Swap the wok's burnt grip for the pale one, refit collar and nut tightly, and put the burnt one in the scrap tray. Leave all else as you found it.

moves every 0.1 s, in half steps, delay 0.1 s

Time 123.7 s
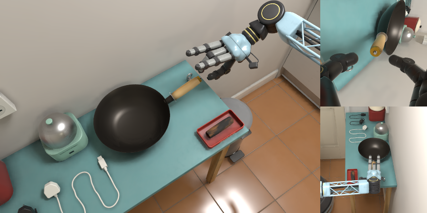C560 R530690391425554463452416475061t500457668i530622660m500541669r470625657e641646318

Rt500478510i500489509m500522510r500485512
Rt500465511i500477514m500536510r500478515
Rt500457505i500479513m500536506r500475516
Rt500469500m500529500r500480511
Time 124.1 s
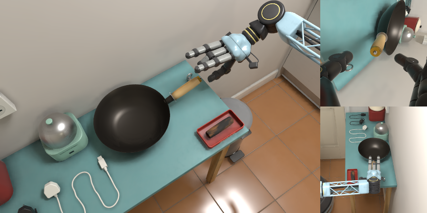C560 R530690391425554463452416475112t500433678i530605672m500568680r470608669e641646318

Ri500489504r500486506
Rt500493498
Rt500496499
R500496500t500500499i500497500m500499499r500498500
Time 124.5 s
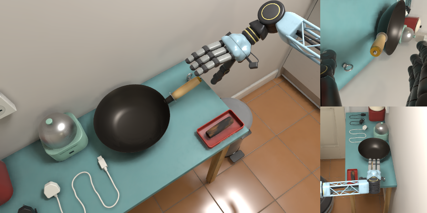C560 R530690391425554463452416475152t500409677i530592678m500590678r470591678e641646318

R496478507505498491500t500504500i500495501m500495500r500495501
R489458516511496482500t500509500i500492500m500492500r500492500
R484444520515494475500t500510500i500490500m500490500r500490500
R483446522517494471500t500510500i500489500m500490500r500489500e466414525
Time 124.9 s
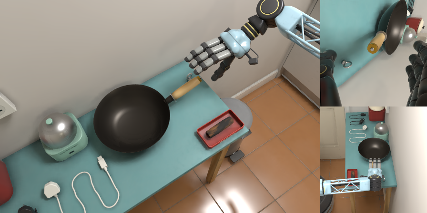C560 R529686393429560464447420471149t500412676i530586678m500585678r470586679e640640320

R483456524517494471500t500509500i500489500m500490500r500490500e462422522
R481470524517494471500t500507500i500489500m500490500r500489500
R483484522516494473500t500506500i500489500m500489500r500489500
R484494520516494473500t500506500i500489500m500489500r500489500
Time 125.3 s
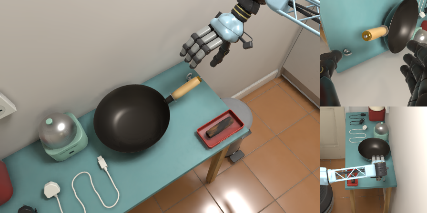C560 R526677399446578470433438459123t500424677i530570678m500571679r470571678e629620326

R486504521515496475500t500507499i500489500m500489500r500489500
R486508521517496476500t500508499i500488500m500489500r500489500
R486516519515496477500t500508499i500488500m500489500r500489500
R487520517515494477500t500509500i500488500m500489500r500489500
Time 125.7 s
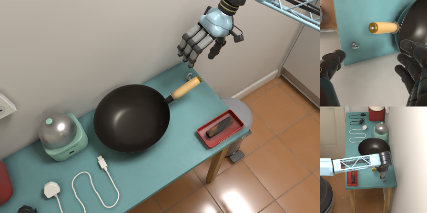C560 R523678403462589477426455450103t500432676i530557678m500558678r470558678e621611329

R487530517512494479500t500510500i500488500m500489500r500489500
R487536515512496481500t500511500i500488500m500488500r500488500e465488513
R487540515512498481500t500511500i500488500m500488500r500488500e470494510
R490540514513496483500t500510500i500488500m500488500r500488500
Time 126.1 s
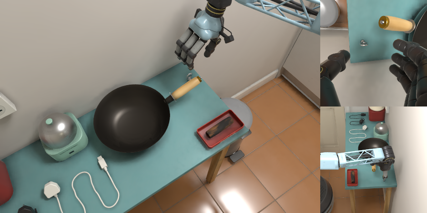C560 R521685407476596484422471444079t500442676i530543678m500545678r470545678e613608332

R489538509510496486500t500510500i500495500m500495500r500495500
R493538508508498488500t500511500i500495500m500494500r500495500
R491534508507498490500t500512500r500496500
R492532506507498490500t500512500
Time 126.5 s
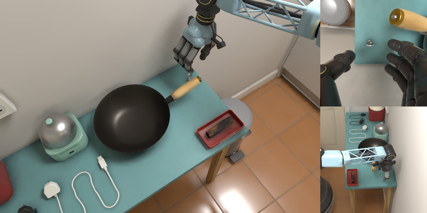C560 R520693409486598490421482441059t500453676i530535678m500536679r470536678e608607334

R495526503t500501500i500498500
R498522499t500503499i500497499m500497499r500497499e497510503
R500516500t500503500i500500499m500499500r500499500e501512502
R498516499501500498500t500502500i500501500e499510502
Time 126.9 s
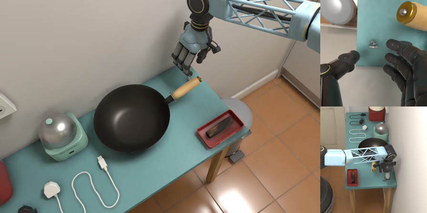C560 R519698410489599492421487440051t500459676i530532678m500533678r470533678e606608335

R498512499t500504499i500499500m500499499r500499499
R499512498t500501500i500501501m500501500r500501500
R500508500m500500499r500501500
R498508499t500503500i500499500m500499500r500499500
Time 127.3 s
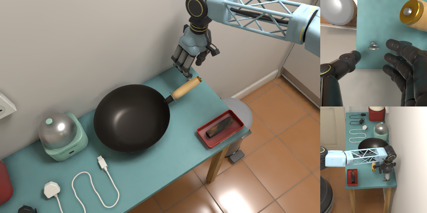C560 R518701410490599492421488440046t500462676i530532678m500532678r470532678e606610335

Rt500505499
R501504498i500498499m500498500
Rt500501500i500501500m500501500r500501500
hold
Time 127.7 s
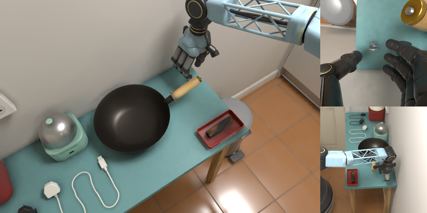C560 R518702409490599492421488440041t500466675i530531678m500531678r470531678e606610335

hold
R498518499502496501500
R496536499502492501500
R495544496500492500500
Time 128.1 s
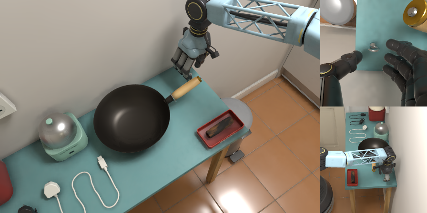C560 R518705409490599493422488439044t500465675i530532678m500533678r470532678e606611336

R494536498e496526505
R497532497
R497530497
R499520498
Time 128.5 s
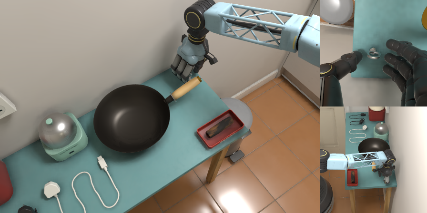C560 R517713409491599492424488437044t500465675i530532678m500533678r470532678e605616337

hold
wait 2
Rt500501500i500499500m500499500r500499500
Rt500504500i500495500m500496500r500495500
Rt500508500i500492500m500492500r500492500
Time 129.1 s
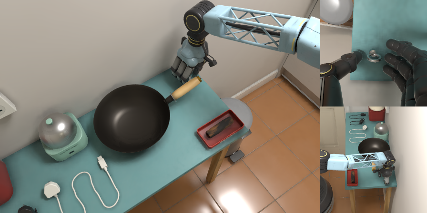C560 R517714409490599492424488437043t500465675i530532678m500532678r470532678e605617337

Rt500509500i500495500m500491500r500496500
Rt500504500i500495500m500496500r500496500
Rt500504500i500496500m500496500r500496500
Rt500501500i500499500m500500499r500499500
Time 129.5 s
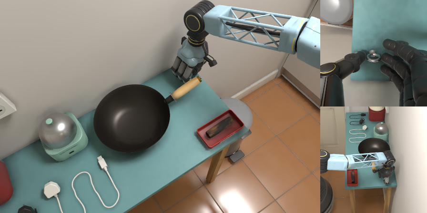C560 R517714409490599492424488437029t500472676i530525678m500525678r470526678e605617337

Rt500504499i500499500m500498500r500499500
Rt500506498i500499499m500497499r500499499
Ri500498499
Rt500506498i500497499m500494498r500497499
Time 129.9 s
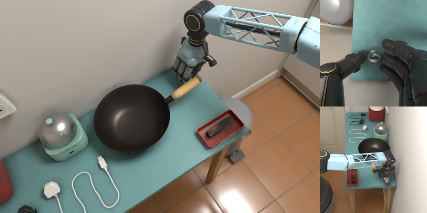C560 R517714409490599492424488437028t500474675i530523678m500526678r470524677e605617337

Rt500505499
hold
R500494500m500493498
R505470504498502501500i500499500r500499500
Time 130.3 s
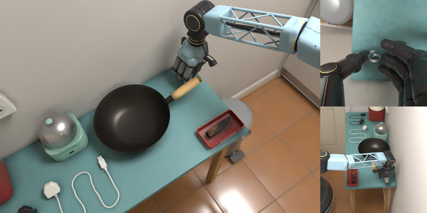C560 R517714409490599492424488437027t500476675i530521677m500526678r470522677e605617337

R516448511494502505500
R531448522487506515500i500499500e526506491
R544464529481510524500e533540493
R551478532478512527500
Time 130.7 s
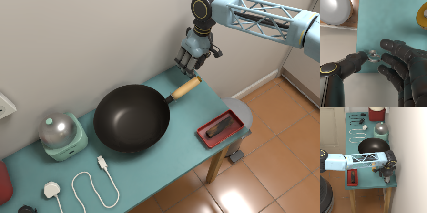C560 R521705412483598487423479440027t500476675i530520677m500526678r470521677e607615336

R549480527475510528500
R544480519475510528500
R542482514475512528500
R538480507475512528500
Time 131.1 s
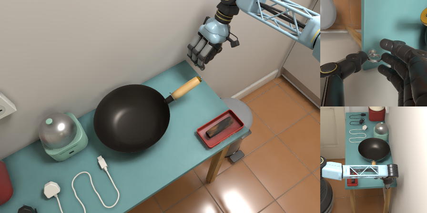C560 R530700416463589473425454452027t500476675i530520677m500526678r470521677e612625335

R533482501475512528500
R531482494475512528500
R530482490475512528500
R528482483475512528500e524552490
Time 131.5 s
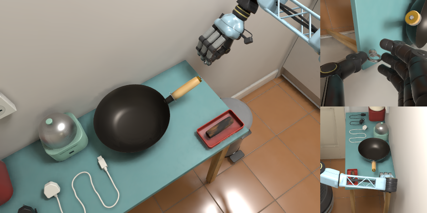C560 R537695416442572462434431470027t500476675i530520677m500526678r470521677e616636333

R523482479475510528500
R520484473475510528500
R518482466475512530500
R514482458475512530500
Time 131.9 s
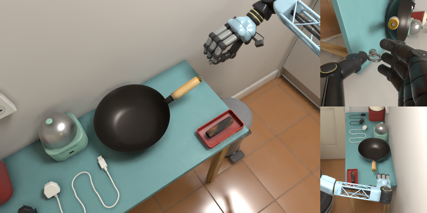C560 R541691410426551457448415488027t500476675i530520677m500526678r470521677e624645329

R511484453475512528500
R504484449475510528500
R499486448478510527500
R482498453484506518500e535554464
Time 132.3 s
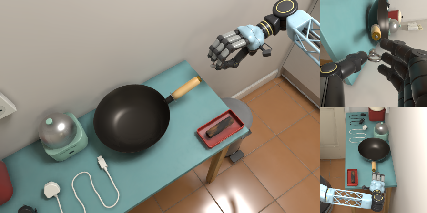C560 R542687400415529457465407507027t500476675i530520677m500526678r470521677e636656320

R471506464491504510500
R475508480496500505500
Rm500492498r500499500
hold
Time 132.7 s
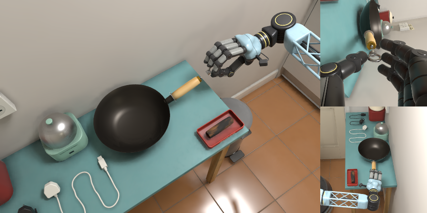C560 R538688395413523457469405511027t500476675i530520677m500526678r470521677e638661317

hold
R486508492496502507500
R473516484494502513500
R477514485
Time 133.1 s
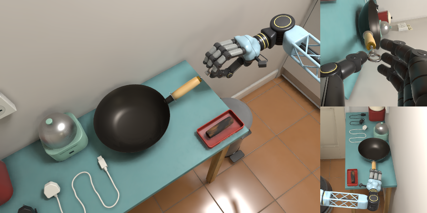C560 R536689394412520457473405513027t500476675i530520677m500526678r470520677e638662317

R493504496499502504500
hold
hold
hold
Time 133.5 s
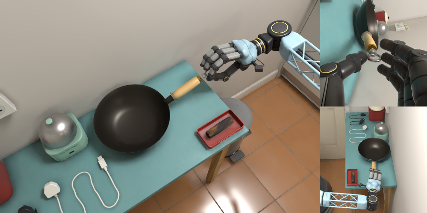C560 R534690393411516458476404514027t500476675i530520677m500526678r470520677e638666315

R497500497
R495500496e503486503
R493502496e505478504
R493502496e503480505
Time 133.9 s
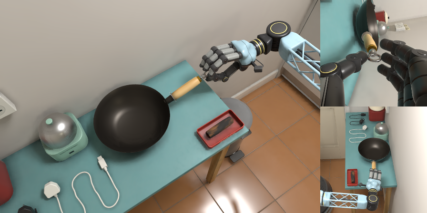C560 R533690393411516458476404514027t500476675i530520677m500526678r470520677e638666316

R493502496
R493502496
R500500500i500499500m500491498
R502500501
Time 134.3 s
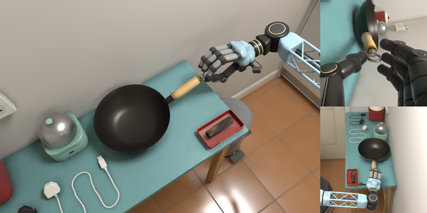C560 R532691392411516458476404514027t500476675i530520677m500526678r470520677e639663316

hold
hold
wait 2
R501500498490504493500
R501500498479508488500
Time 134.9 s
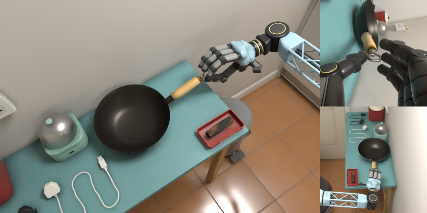C560 R532691392411517458474405517027t500476675i530519677m500526678r470520677e639662316

R501500498473512486500
R501500498473512486500t500503499m500493498
R500500500482508491500t500501500m500498500
R500500500t500499500m500501500
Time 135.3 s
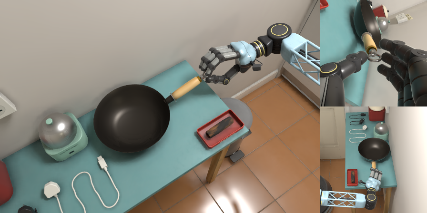C560 R533691392409518461468412534027t500475675i530519677m500526678r470520677e642659315

Ri500501500r500501500
Rt500499500i500502500r500502500
Rt500498500m500500499
Rt500496500i500504500m500503500r500504500
Rt500496500i500504500m500504500r500504500
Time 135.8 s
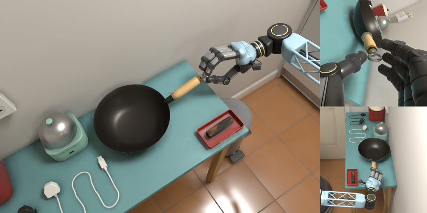C560 R533691392409518462468412535031t500474675i530521677m500528678r470522677e642659314

Rm500504500
Rt500497500i500505501m500501500r500504501
R500500500501498498500i500505501m500498500r500504501
R499496502507494492500
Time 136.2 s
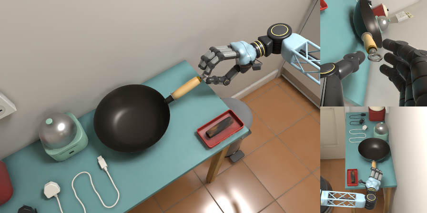C560 R533691392410518461467412535038t500470675i530527678m500531678r470527677e642658315

R499494504511490484500
R497492503514488481500r500502500
R497494503519486485500t500499500i500501500
R499496502543480504500
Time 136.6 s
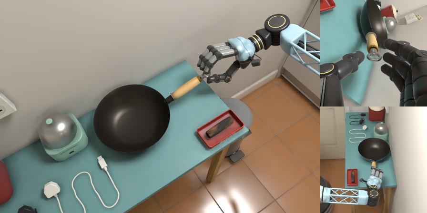C560 R532690393416532457456413523037t500469675i530529678m500529678r470529678e639649319

R500498500567472528500e494534498
R500502500580466540500
R500502500583466543500m500499499
R498500499581466542500t500503500i500497500m500496499r500497500e492554491
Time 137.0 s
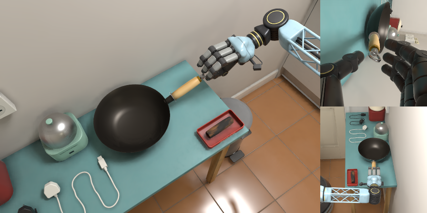C560 R533690393417535456479408466037t500468675i530529678m500529678r470530678e638657318

R498500499579468542500t500504500i500496500m500495500r500494500
R500500500576468541500i500496500r500496500e491536495
R501498498570470537500t500504500i500496500m500496500r500496500e496512499
R500498500565474534500t500504500i500496500m500495500r500496500e500502500
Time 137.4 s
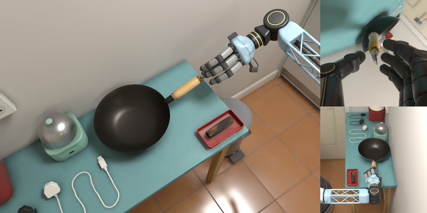C560 R533690393417534456512434426030t500472675i530526678m500525678r470525678e637665317

R498502499551480525500t500504500i500496500
R500500500527490514500t500504500i500497500r500497500
R500500500507496504500t500504499m500498499
Rt500500501m500499500r500500501
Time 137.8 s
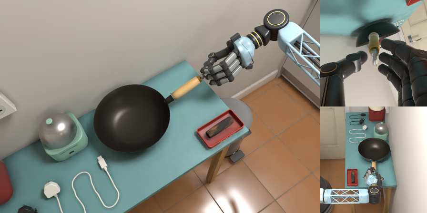C560 R533690393417535457530462412021t500476675i530522678m500521678r470522678e637666317

Rt500501500r500500501
R498500499496502499500t500499500
R499498498493504496500t500503500i500496500m500497500r500496500
R499496498489504495500t500504500m500495500r500494499
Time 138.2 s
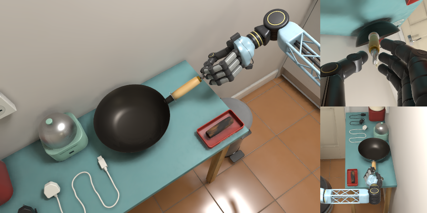C560 R532690393417534456528459413019t500477675i530521678m500520678r470521678e637666317

R500498500491502495500i500496500
R499500502493502496500t500504500i500496500r500496500
R500500500495502496500t500501500i500499500m500499500r500499500
R501498498487506494500t500509497i500496499m500495499r500496499
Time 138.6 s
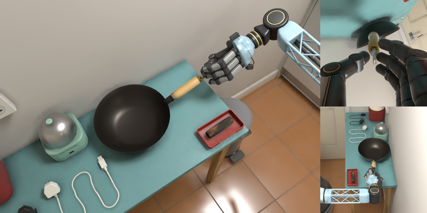C560 R532689393417535456526453415011t500481675i530516678m500515678r470516678e637664317

R500500500475510486500t500500501i500499500m500499500r500499500
R500500500457518477500t500500501i500500501
R500500500439526468500t500505498i500497499m500497499r500497499
R501500498424532461500t500500501i500499500m500501500r500500501
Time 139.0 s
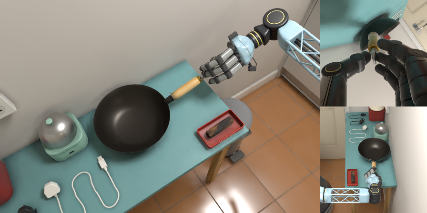C560 R532690392417534456511433427007t500483676i530515678m500514678r470515678e637661318

R500498500419534458500
R500500500419534456500i500501501m500502501r500501501e504448507
R500500500419534456500
R501500498419534458500
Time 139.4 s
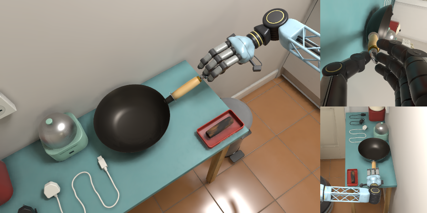C560 R533690392417535456468406485009t500483676i530515678m500515678r470514679e639648319

R501498498419534458500
R500498500417534457500
R500498500415534457500m500499500
R500498500415536455500t500501499
